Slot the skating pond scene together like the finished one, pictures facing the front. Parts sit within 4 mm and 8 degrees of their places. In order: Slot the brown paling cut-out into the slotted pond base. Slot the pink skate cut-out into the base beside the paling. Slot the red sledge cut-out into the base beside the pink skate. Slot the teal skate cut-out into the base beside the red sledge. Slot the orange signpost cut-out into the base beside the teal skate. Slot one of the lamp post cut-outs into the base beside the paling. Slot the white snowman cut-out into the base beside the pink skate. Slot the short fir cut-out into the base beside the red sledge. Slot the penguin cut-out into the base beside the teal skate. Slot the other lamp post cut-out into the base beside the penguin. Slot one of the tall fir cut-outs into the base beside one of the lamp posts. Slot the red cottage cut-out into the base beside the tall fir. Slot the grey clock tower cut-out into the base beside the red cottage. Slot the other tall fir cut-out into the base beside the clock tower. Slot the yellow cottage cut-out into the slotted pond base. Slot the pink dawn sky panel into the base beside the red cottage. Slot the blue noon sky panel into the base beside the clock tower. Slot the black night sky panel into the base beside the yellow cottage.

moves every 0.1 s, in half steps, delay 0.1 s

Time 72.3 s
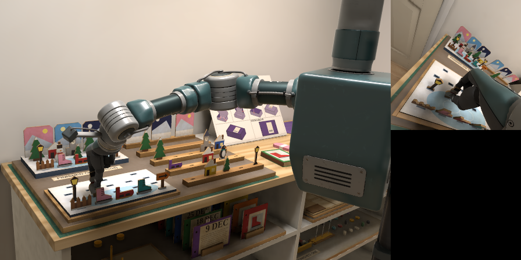C515 R443593477498600506448493585000t515540623i517554625m507545562r490543556l478542551e521533505

Rt502509498i501490496
hold
hold
hold
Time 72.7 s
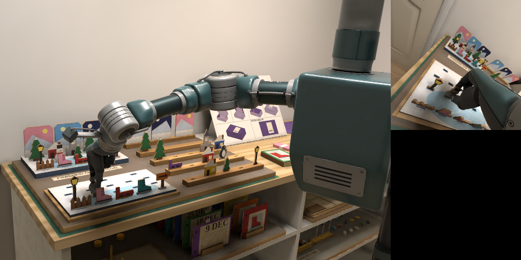C515 R443593477498600507448493585000t515540624i516554625m507545562r490543556l478542551e521533505

hold
hold
R504496501493500510500
R509490504487498517500
R510488507489498512500
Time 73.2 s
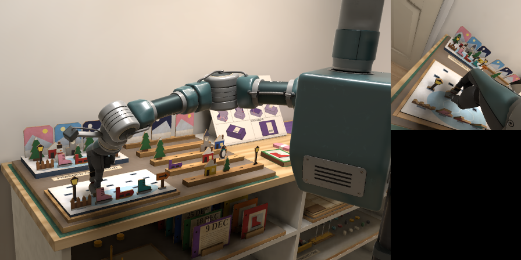C515 R443592477495600504448494585000t515540624i516554625m507545562r490543556l478542551e522534507

R504490505
R499496502498500499500e502508501
hold
R501500498
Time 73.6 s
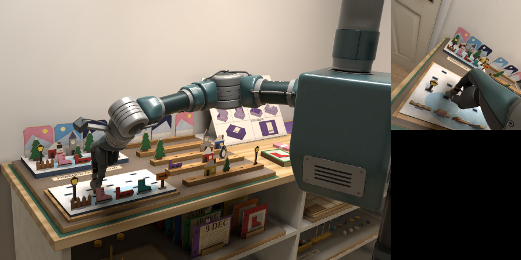C515 R444591478490600499447496585000t515540624i516554625m507545562r490543556l478542551e525534511

hold
hold
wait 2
R502500497499500502500
R504504498496498505500
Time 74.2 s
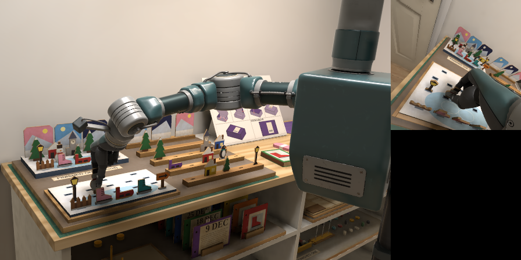C515 R444591478491600499447496585000t515540624i516554625m507545562r490543556l478542551e525535511

R504508498496496505500
R502510497
R501510498
R501510498
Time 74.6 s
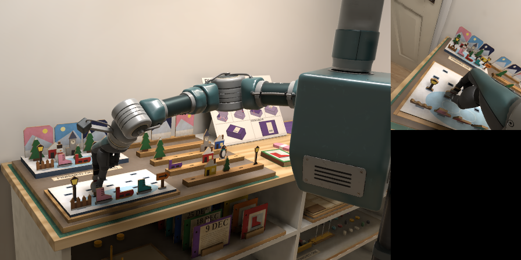C515 R444592478488599497446496584000t515540624i516554625m507545562r490543556l478542551e527536513

R501508498
hold
hold
hold
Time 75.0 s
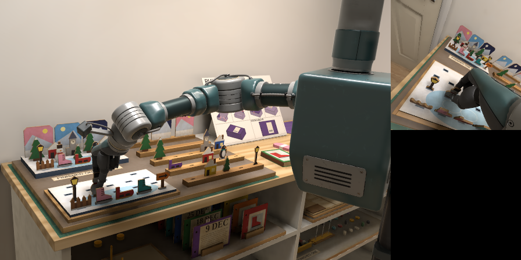C515 R444594478488599497446496584000t515540624i516554625m507545562r490543556l478542551e527536513

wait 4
R501504498502500501500
R502508497503500502500
R502510494503500502500
R501510496503500502500
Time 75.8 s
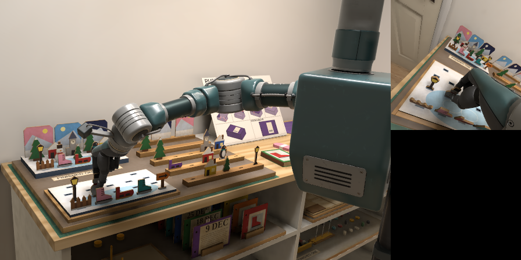C515 R444595478487599498446495584000t515540624i516554625m507545562r490543556l478542551e527537513

hold
R502504497
hold
hold
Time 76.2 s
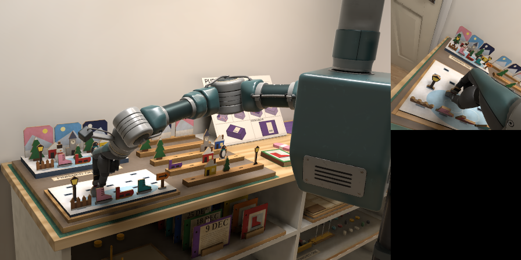C515 R444596478486599499446493584000t515540624i516554625m507545562r490543556l478542551e527537512

Rt502507498i501493498
R501502498t500502499i500498499
R501500498t500499500i500501500
Rt500499500i500501500
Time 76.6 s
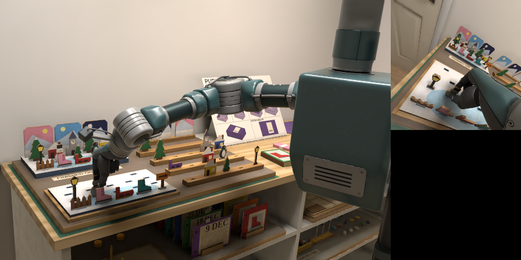C515 R444596478486599499446493584000t515539624i516555625m507545562r490543556l478542551e527537513

R501498498t500498500i500502500
R501494498t500498500i500502500
R503484500t500494500i499506500m500500502r500499501l500499501
R510474503t500494500r500499502l501497503
R532470517m500499507r500498506l500499504
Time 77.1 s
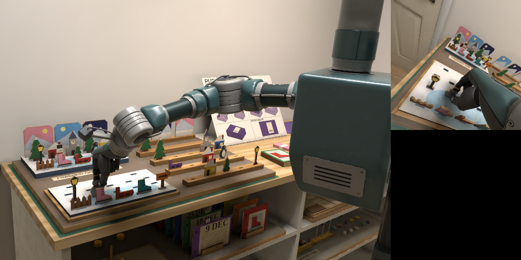C515 R444595478486599499446493584000t515536624i516558625m507545563r490543556l478542551e527537513

R556472535m500497506r500499504l500499503
R576474548500500497500t500499500i500501500m500499507r500499507l501500505
R587478554501500496500m499500505l501499504
R588480557501500496500l501500504
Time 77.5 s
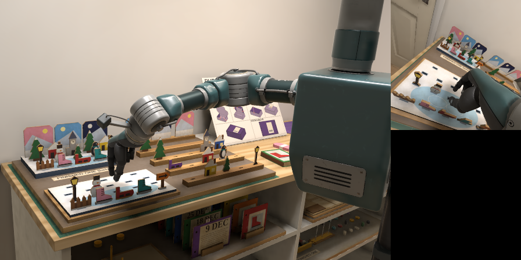C515 R455589485487599499446494584006t515532624i515562625m507543570r490541562l478539555e535533523

R588482557500498493500m500500502r500500502l500500502
R589484555502498491500
R589484555502498491500
R587486554500498493500
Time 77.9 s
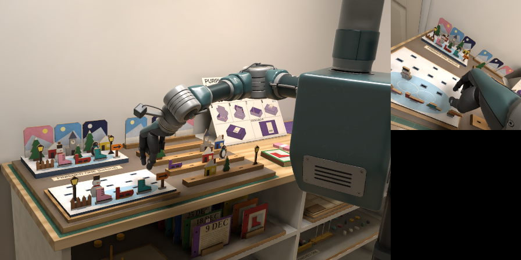C515 R475585499491600499445496583007t515531624i516563625m506543574r490540566l478539559e553529536

R589490555500498493500
R589492555503500492500
R588492557503500492500
R588496557500498493500
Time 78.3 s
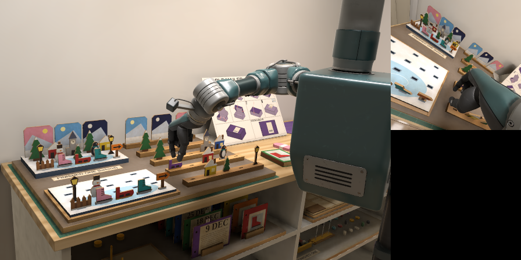C515 R495582511496600500444498583007t515531624i516563625m507543574r490540566l478539559e574526545

R589500555499498494500
R589504555501500496500
R587508554
R582512550501500498500
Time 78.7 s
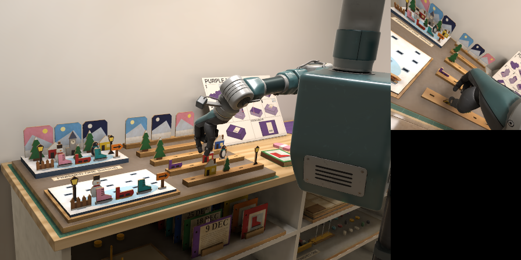C515 R514582524500600500443500582007t515531624i516563625m507543574r490540566l478539559e600526547

R573516546
R553514533
R533510520
R514506508
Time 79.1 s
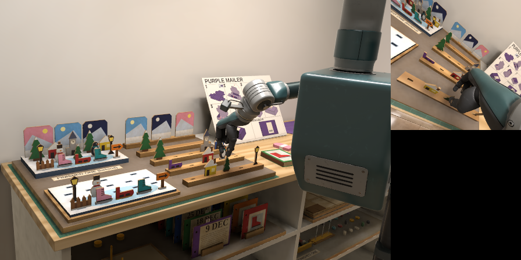C515 R530586535500600500443500582007t515531624i516563625m507543574r490540566l478539559e622527542

R503502500
hold
hold
hold
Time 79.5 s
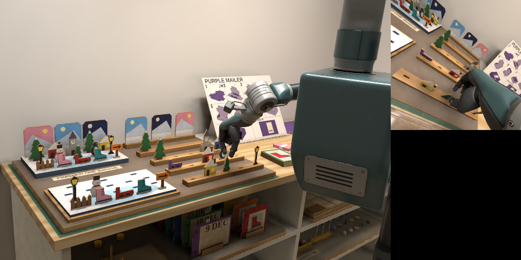C515 R532587536501600500443500582007t515531624i516563625m507543574r490540566l478539559e624527541

hold
hold
R500498497
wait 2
R500514497
R501528496t500501500i500498500
R501532496t500504500i500496500
R500526497i500496500
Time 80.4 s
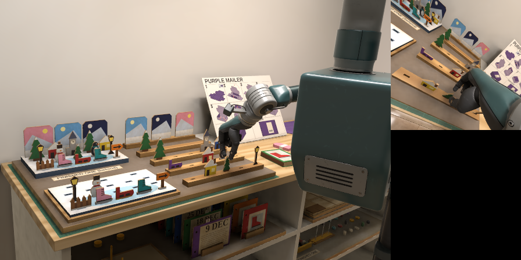C515 R532590536501600500443500582007t515532624i516562625m507543574r490540566l478539559e624528542

R500516497i501495500
R501508498t500503500i501495500
R501504498t500503500i501495500
R500502497i500495500
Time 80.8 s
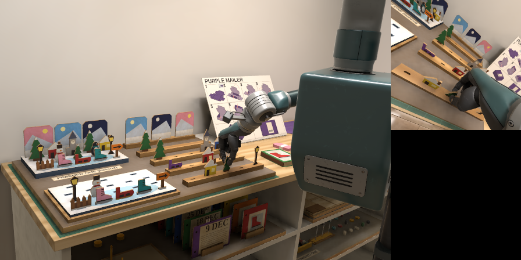C515 R532594536501600500443500582000t515536624i516557626m507543574r490540566l478539559e623529542

R501502496t499503501i500495500
R501502496t500501500i500498499
Rt500505498i501495498m500500499r500500499l501500499
R500496497t502510496i502491496m500500497r500500497l501500497
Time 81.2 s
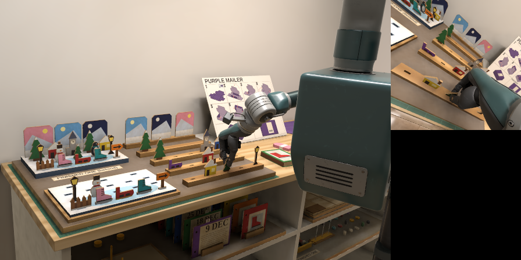C515 R532595536500600500443500582000t515537625i516553626m507543574r490540566l478539559e623529542

R500482497t501511496i502489496
R500466497t501511496m500500497r500500497l501500497
R495440494m500500497r500500497l501500498
R484422488m500500497l500500498
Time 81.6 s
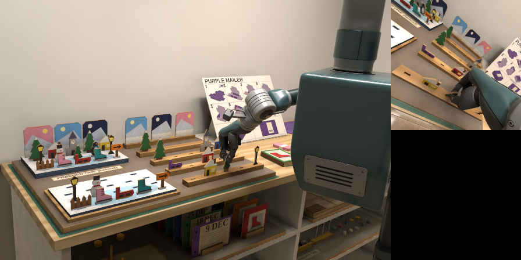C515 R531591536500600500443500582000t515539624i517553625m507543571r490540563l479539556e624528542

R461424472i502489496m500500497r500500497l500500498
R439438458
R422460451500502500500t502509497m500500497r500501497l500501498
R414480444e378476515
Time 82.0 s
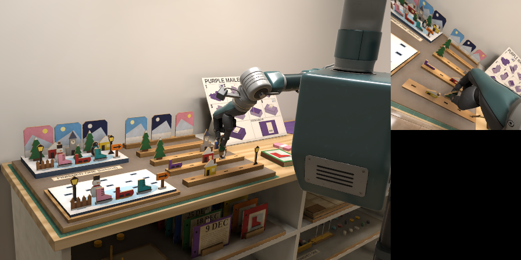C515 R523576531500600500443500582000t515539624i517553626m507543567r490540560l479539554e613525545

R412494440500502500500
R414504442m500501498r500501498l500501499
R414514442500504500500
R412520443
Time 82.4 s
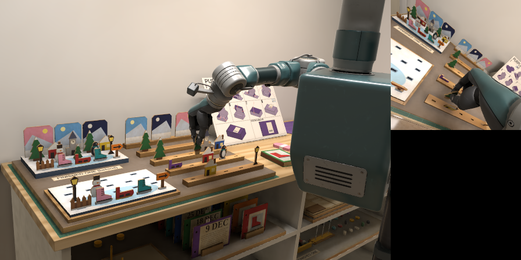C515 R504574519501600500444500583000t515539624i517553626m507544565r490541558l478540552e585522546

R415524443500502500500m500501499r499501499l500501499
R415526443500502500500
R415528443
R417530444502502501500
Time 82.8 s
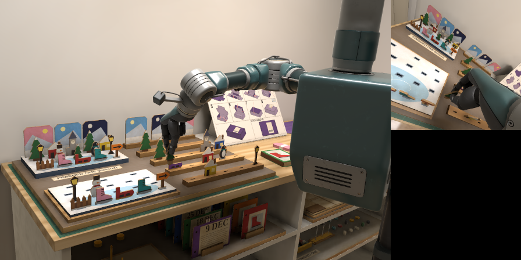C515 R485579507501600500447500585000t515539624i517553626m507545563r490542556l478542551e561524540

R417530444
R417532444
R422528448
R430524454
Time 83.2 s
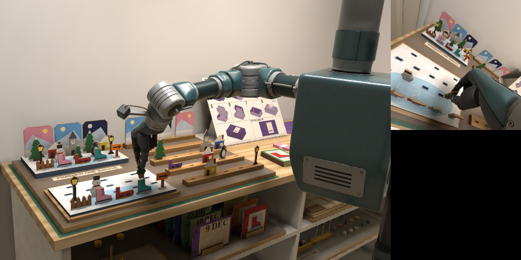C515 R466586495501600501447500585000t515539624i517553626m507545563r489543556l478542551e541528528

R448516466
R470508477
R488500489
hold
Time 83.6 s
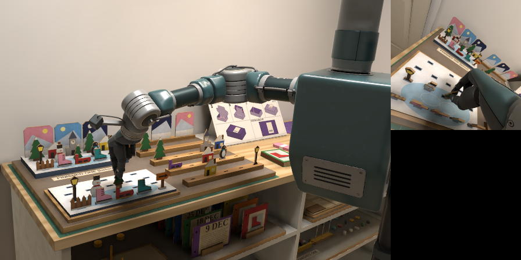C515 R454590487501600501447500585000t515539624i517553626m507545563r489543556l478542551e531531519

R501498498
Rt503510497
hold
hold
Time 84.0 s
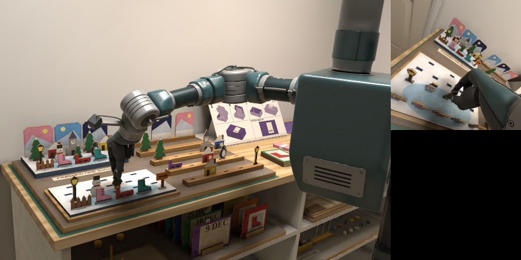C515 R454590487501600501447499585000t515539624i517553626m507545563r489543556l478542551e531531519

hold
R501502498500504500500
R500506500502510501500
R497510500502512501500
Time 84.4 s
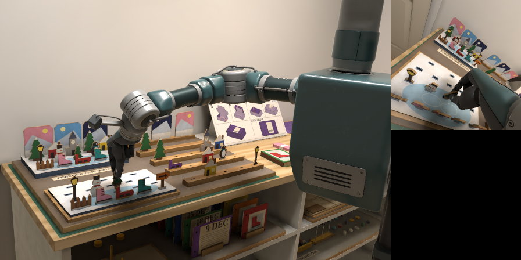C515 R454590487501600501448499586000t516539624i517553626m507545563r489543556l478542551e531531518

R498510499
R501510498502502501500
R504508495505502504500
R506508492510500507500
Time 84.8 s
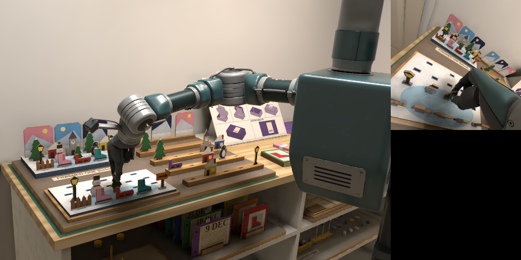C515 R454592487500600502453498588000t516539624i517553626m507545563r489543556l478542551e530532517

R504510491511500508500
R504510491510500507500
R504510495506500505500
R501510498
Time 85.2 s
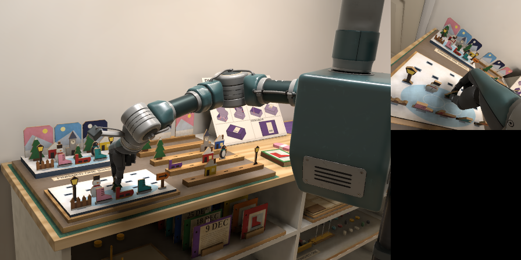C515 R454594486494599509454490588000t516539624i517553626m507545563r489543556l478542551e529533516

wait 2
Rt502507498i500492497
Rt501502499i500498499
R502502497t500499500i500501500
R502500497t500499500i501501500
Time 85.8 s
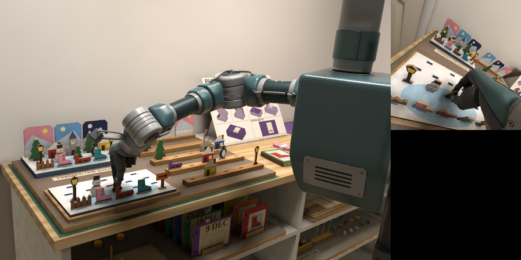C515 R454595486493599510454488588000t516539624i517553626m507545563r489543556l478542551e529534516

R501498498t500498500i500502500
R501494498t500497500i500502500
R503484500t500493500i499508500m500500502r500499502l500499501
R508474506t500494500m500498504r500499504l501498503
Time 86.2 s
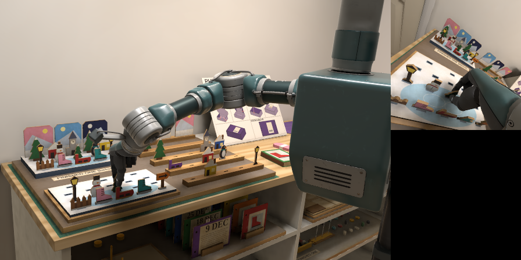C515 R455595487493599510454488588000t516536624i517555626m507545563r489543556l478542551e529533516

R529470527t500497501i499505500m500499508l501498506
R551472549i499502500m500500505r500499506l500500504
R567474567498498499500m500500502l500500502
R574476574498496496500m500500502r500499505l500500502
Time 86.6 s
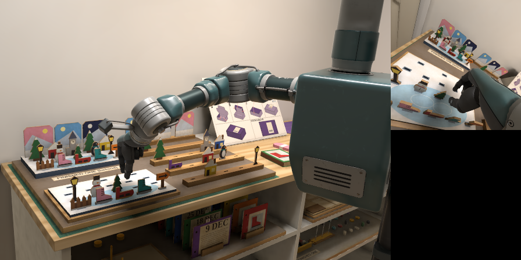C515 R460589493493599510454488588008t515531625i516562626m507544570r490541561l478540556e535530523

R577480577498496496500r500500502
R576482575497496498500r500500502
R576486575495496496500m499500502l501500501
R576486575496494495500m499500502l501500501
